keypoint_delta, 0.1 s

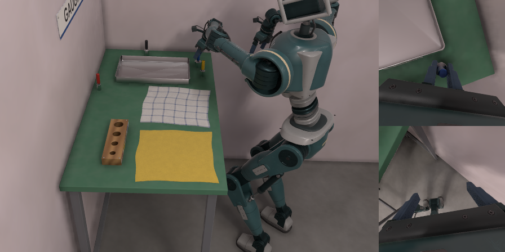R 401 930 1909, -21 96 16, 62 0 78, 110. L 89 973 1903, -36 91 21, 50 0 87, 22. Base. Camera 1037, 3 60 80, 100 -5 0

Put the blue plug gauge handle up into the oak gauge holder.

R500500500 L500500500489500480511500519 B500500500
